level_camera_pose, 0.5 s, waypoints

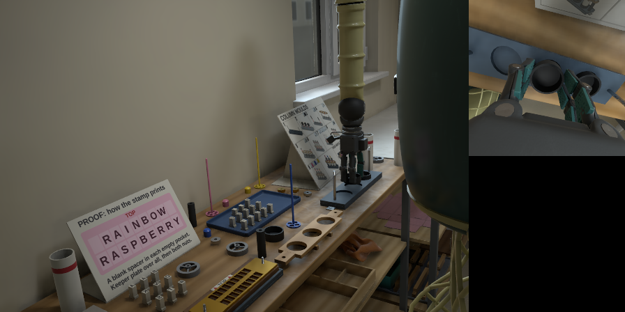R 363 500 1409, 0 100 0, 60 0 80, 55. Camera 558, -2 27 96, 100 8 0
R591625602500600500560500580055

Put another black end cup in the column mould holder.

R591625603500600500560500580045
